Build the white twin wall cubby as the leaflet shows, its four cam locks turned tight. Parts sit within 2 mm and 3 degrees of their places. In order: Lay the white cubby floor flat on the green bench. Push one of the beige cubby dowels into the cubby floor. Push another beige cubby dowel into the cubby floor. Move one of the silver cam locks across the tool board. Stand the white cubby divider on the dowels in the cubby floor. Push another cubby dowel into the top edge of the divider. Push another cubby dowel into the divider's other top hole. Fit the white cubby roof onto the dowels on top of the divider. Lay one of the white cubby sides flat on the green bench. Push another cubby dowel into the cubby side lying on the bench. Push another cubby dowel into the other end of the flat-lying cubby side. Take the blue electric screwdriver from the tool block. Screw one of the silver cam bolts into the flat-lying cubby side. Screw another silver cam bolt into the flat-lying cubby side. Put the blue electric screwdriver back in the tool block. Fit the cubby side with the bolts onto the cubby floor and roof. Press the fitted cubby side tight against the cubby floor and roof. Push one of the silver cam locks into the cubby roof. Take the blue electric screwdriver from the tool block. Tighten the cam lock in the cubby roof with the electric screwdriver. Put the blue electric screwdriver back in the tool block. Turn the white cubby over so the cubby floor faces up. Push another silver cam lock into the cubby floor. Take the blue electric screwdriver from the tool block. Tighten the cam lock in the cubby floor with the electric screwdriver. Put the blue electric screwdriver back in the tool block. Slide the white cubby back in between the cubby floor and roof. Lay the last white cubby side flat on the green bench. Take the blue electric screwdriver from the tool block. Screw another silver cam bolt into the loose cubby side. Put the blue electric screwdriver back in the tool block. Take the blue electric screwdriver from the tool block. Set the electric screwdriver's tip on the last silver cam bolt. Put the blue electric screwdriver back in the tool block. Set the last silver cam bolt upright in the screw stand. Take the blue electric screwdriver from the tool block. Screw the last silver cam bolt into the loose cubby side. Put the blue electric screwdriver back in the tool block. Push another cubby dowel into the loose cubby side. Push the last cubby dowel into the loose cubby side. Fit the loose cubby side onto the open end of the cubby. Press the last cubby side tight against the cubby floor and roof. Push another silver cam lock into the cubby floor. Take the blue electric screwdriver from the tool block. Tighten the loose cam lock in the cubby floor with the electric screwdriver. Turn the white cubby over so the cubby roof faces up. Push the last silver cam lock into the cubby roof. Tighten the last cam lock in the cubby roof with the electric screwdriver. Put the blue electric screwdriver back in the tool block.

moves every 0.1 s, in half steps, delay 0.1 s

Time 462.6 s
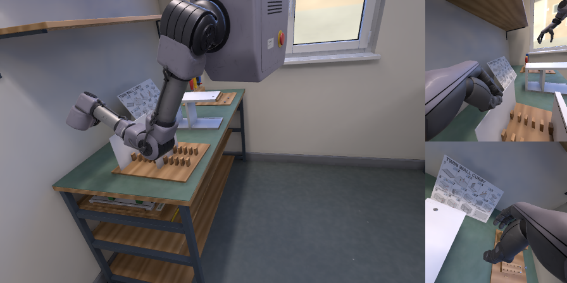C528 R468561641499600498412500547064t515507625i524586626m505587625r486587622l464586610e529542567 L383589491536575556540542418000t514462623i520452625m505450624r489449622l463412609e445579410

Li500497500
Li500497500
Li500497500 B500499500
Li500498500 B501494502
Li500498500 B502486504
B503477506
